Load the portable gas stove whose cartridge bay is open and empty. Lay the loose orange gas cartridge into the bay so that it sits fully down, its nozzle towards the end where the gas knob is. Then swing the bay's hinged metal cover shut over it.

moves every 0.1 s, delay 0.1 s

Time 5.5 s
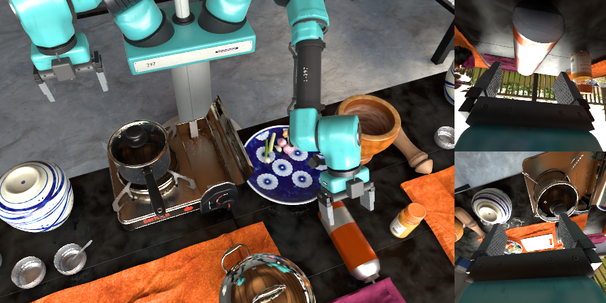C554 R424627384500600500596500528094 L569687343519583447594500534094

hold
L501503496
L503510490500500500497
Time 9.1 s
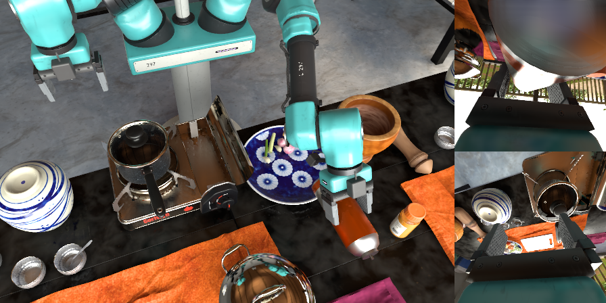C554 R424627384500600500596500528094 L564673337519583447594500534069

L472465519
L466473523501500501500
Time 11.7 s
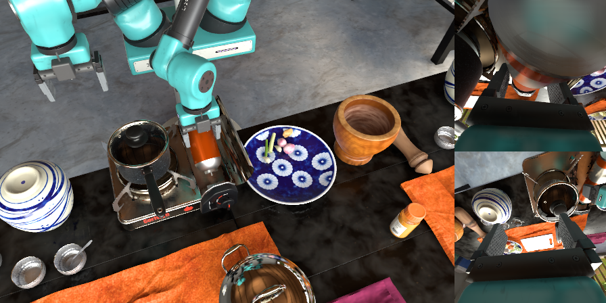C554 R424627384500600500596500528094 L482679393503600491594500533069

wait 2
L501499500
hold
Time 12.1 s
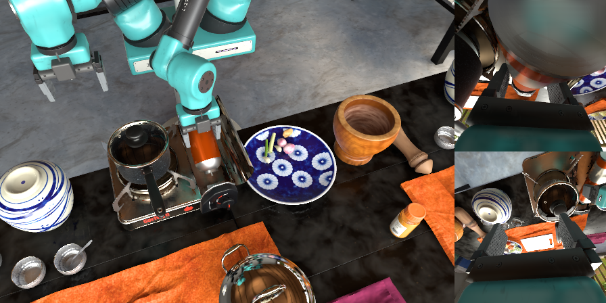C554 R424627384500600500596500528094 L482679393503600491594500533069

hold
hold
L501509497
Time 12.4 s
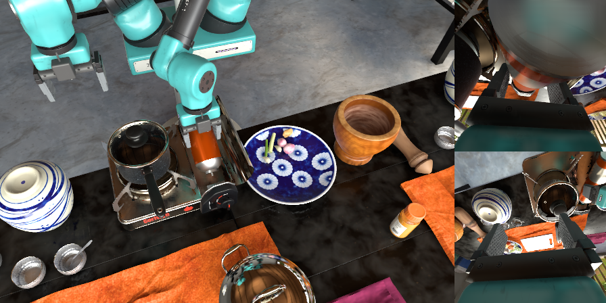C554 R424627384500600500596500528094 L482679393503600491594500533069

L502517494
L503519491499500500500
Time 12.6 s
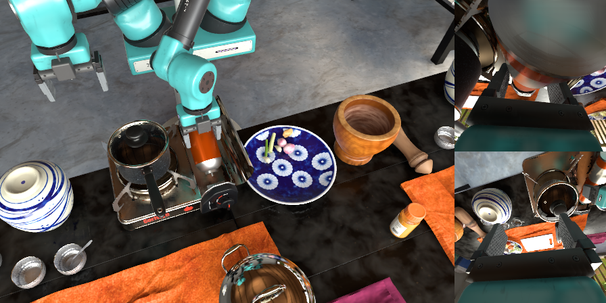C554 R424627384500600500596500528094 L483681392503600491594500533069

L503515490
L503512492496500498500
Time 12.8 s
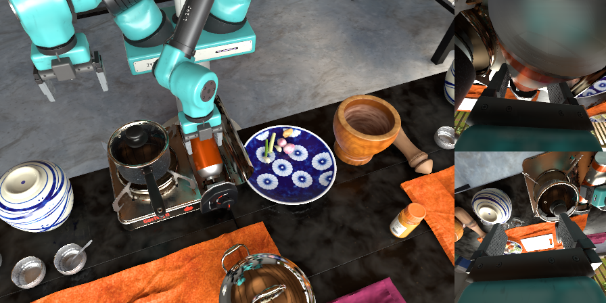C554 R424627384500600500596500528094 L483685390503599490594500533069

L502509495492500497500
L501507500489500496500
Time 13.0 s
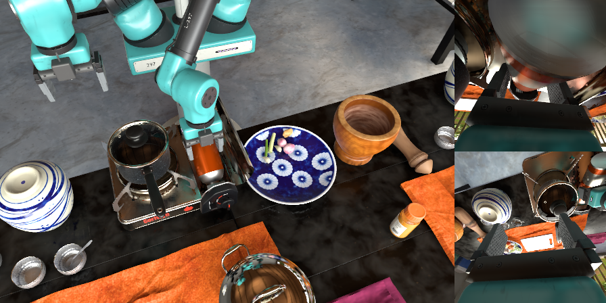C554 R424627384500600500596500528094 L484688388505599487594500533069

L500508503488500495500
L499507504487500495500
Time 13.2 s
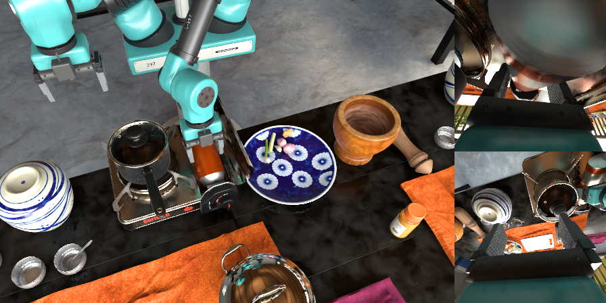C554 R424627384500600500596500528094 L484690388508597478594500533069

L498507504488500496500
L498504503492501498500
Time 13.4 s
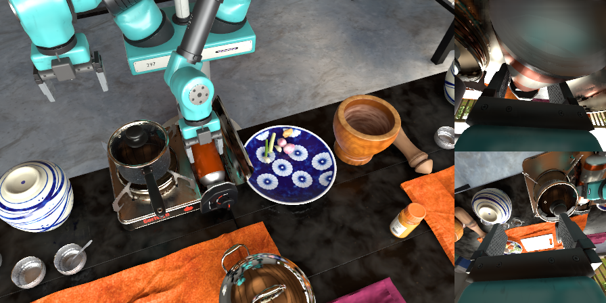C554 R424627384500600500596500528094 L484691389512594469594499534069

hold
L500499501
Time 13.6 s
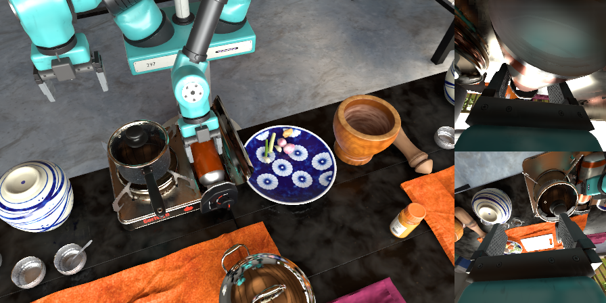C554 R424627384500600500596500528094 L483692390512593464594500533069

hold
hold
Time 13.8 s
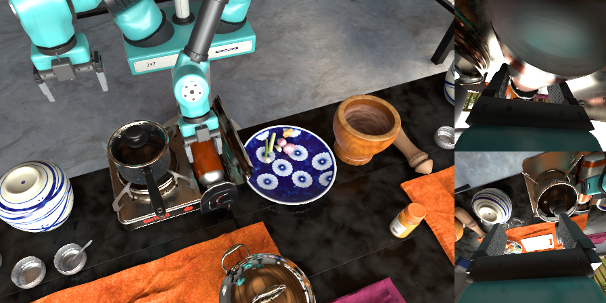C554 R424627384500600500596500528094 L483692390512593464594500533069

L500501500
L500504500499500499500
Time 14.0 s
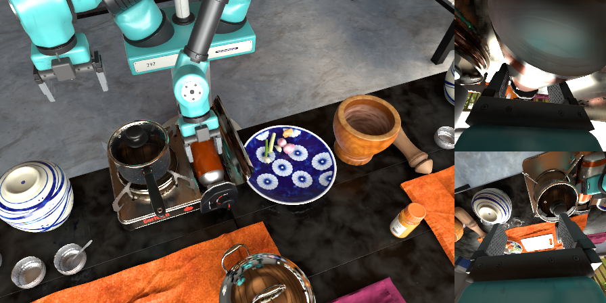C554 R424627384500600500596500528094 L483692390512593464594500533069

L500505500498500499500
L500504501
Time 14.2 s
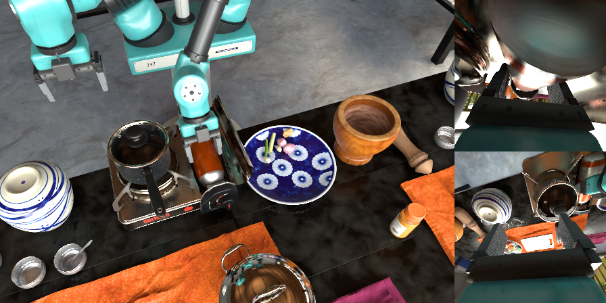C554 R424627384500600500596500528094 L483693390513592464594500533069

L500503501
L500503500
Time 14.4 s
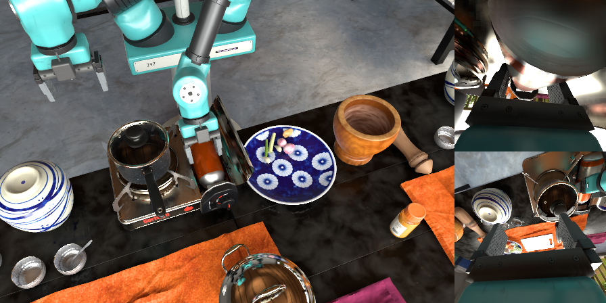C554 R424627384500600500596500528094 L483694390513592462594500533069

L500499500
hold
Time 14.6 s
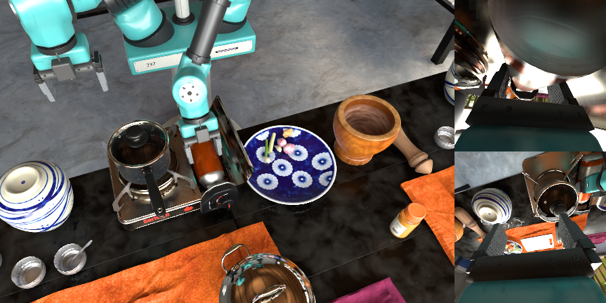C554 R424627384500600500596500528094 L483694390513591462594500533069

hold
hold
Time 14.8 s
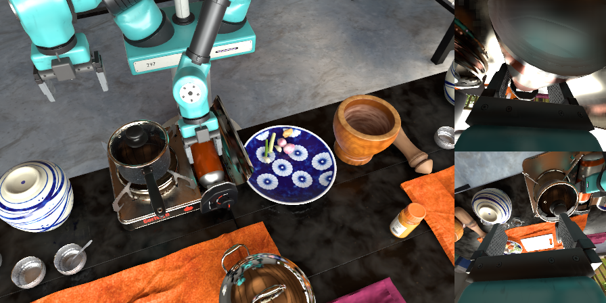C554 R424627384500600500596500528094 L483694390513592463594500533069

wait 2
L500500500500500500510
L500500500500500500506
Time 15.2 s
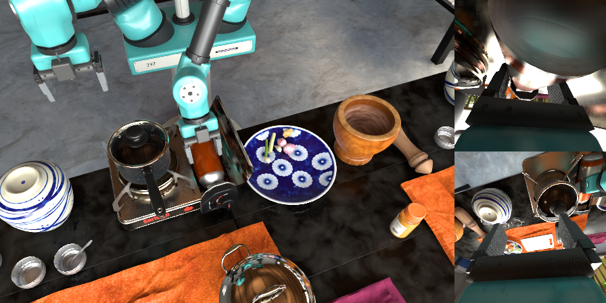C554 R424627384500600500596500528094 L483694390513592463594500533069

hold
hold
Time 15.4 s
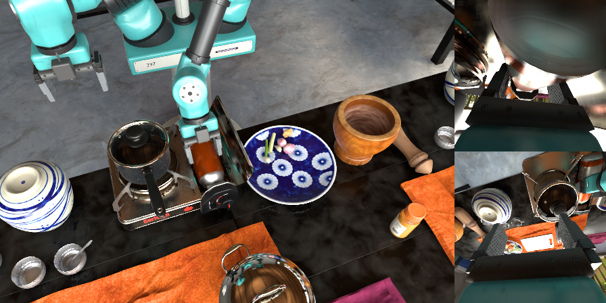C554 R424627384500600500596500528094 L483694390513592462594500533069

hold
hold
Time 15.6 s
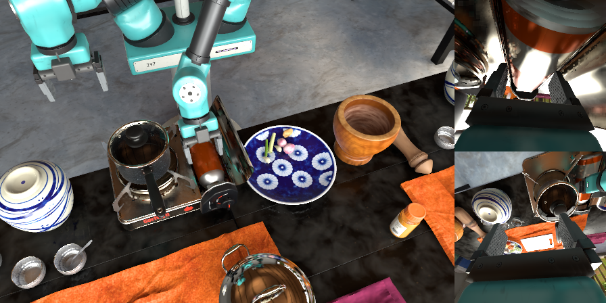C554 R424627384500600500596500528094 L483694390513592463594500533075

L500496500500500500496
L501484500
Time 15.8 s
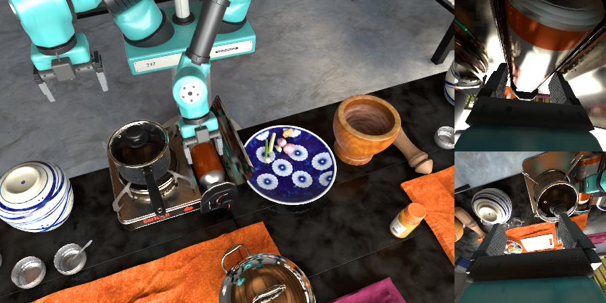C554 R424627384500600500596500528094 L483694390513592463594500533071

L501470501502500501460
L502459502505499502460
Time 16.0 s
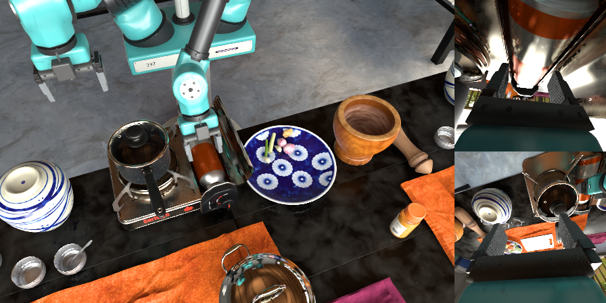C554 R424627384500600500596500528094 L483687390513592463594500533062

L505456504507500502460
L518461510507500503460
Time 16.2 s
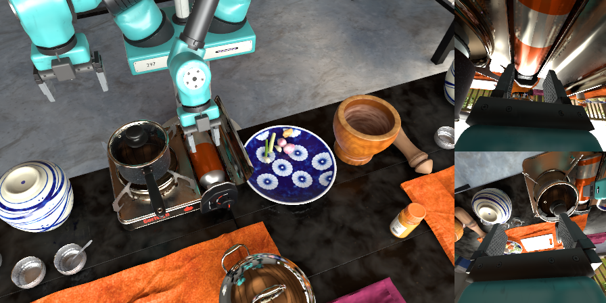C554 R424627384500600500596500528094 L484678391511594468594500533044

L532470516507500503460
L542482520505500502465
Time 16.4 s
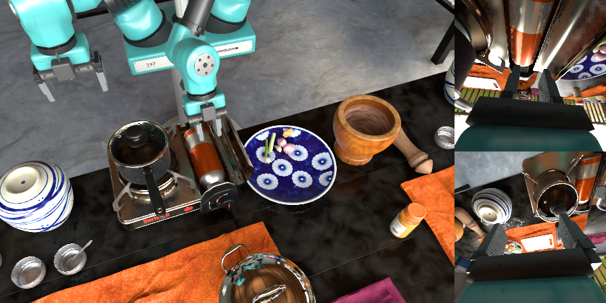C554 R424627384500600500596500528094 L491671394509596473594501533026

L546491521503500501500
L547502520502499500500
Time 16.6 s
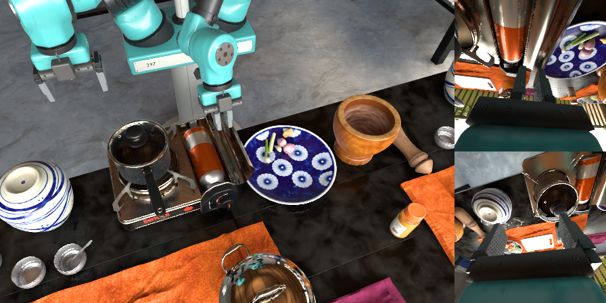C554 R424627384500600500596500528094 L501669398508596475594501533008

L543511517
L527524510
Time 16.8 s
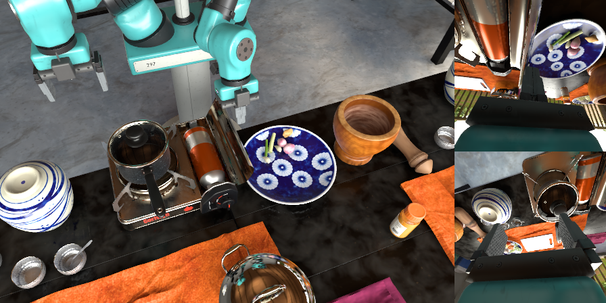C554 R424627384500600500596500528094 L509670401508597475594501534000

L509533504
L497534499
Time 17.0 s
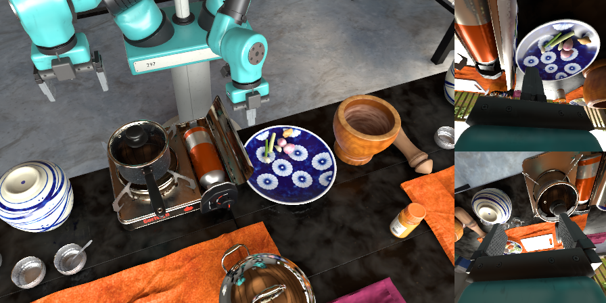C554 R424627384500600500596500528094 L513678403508597476594501534000

L493527497
L494516498
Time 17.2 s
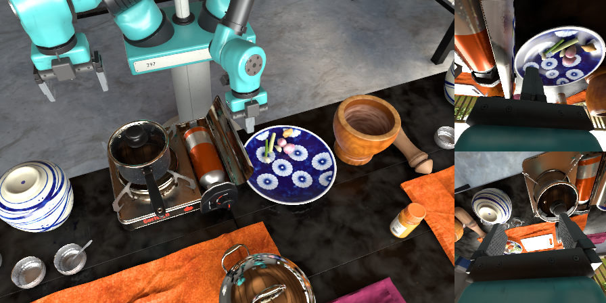C554 R424627384500600500596500528094 L512684402508597476594500534000

hold
hold
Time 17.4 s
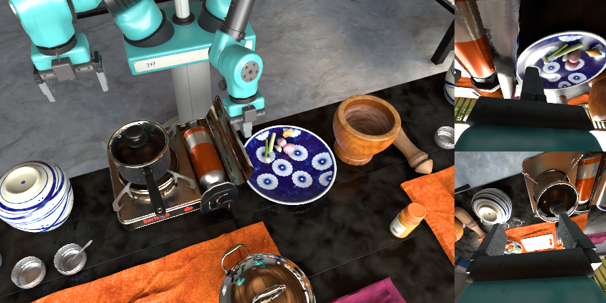C554 R424627384500600500596500528094 L511685402508597476594500534000

L500500500
L499499500
L492497497
L484493493
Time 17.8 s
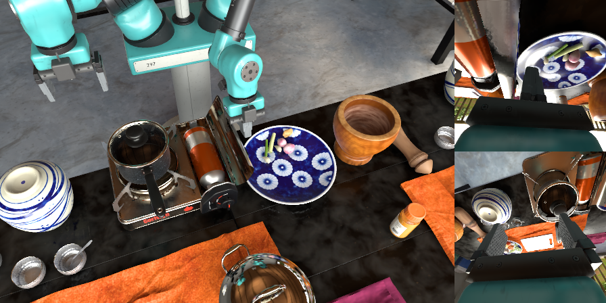C554 R424627384500600500596500528094 L511685402508597476594500534000

L479490492
L478487492
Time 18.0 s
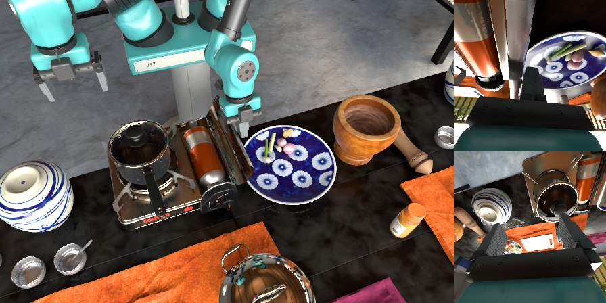C554 R424627384500600500596500528094 L507683401508597476594500534000

L475490491
R500500500 L476492491
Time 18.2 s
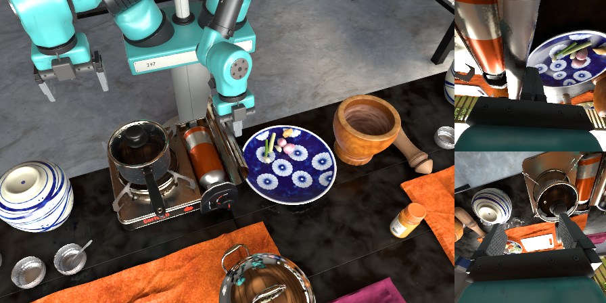C554 R424627384500600500596500528094 L502680399508597476594500534000

L478495491
L480498492
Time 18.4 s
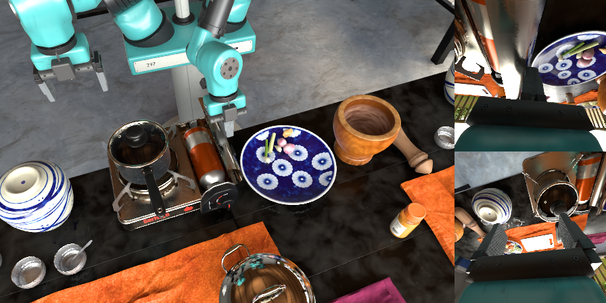C554 R424627384500600500596500528094 L497679397508597476594500534000

L482501493
L484503494
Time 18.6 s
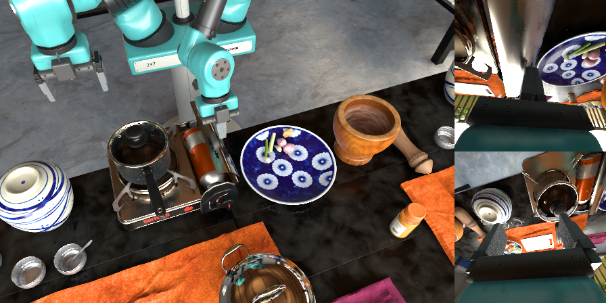C554 R424627384500600500596500528094 L492678396508597476594500534000

L485505494
L486507495
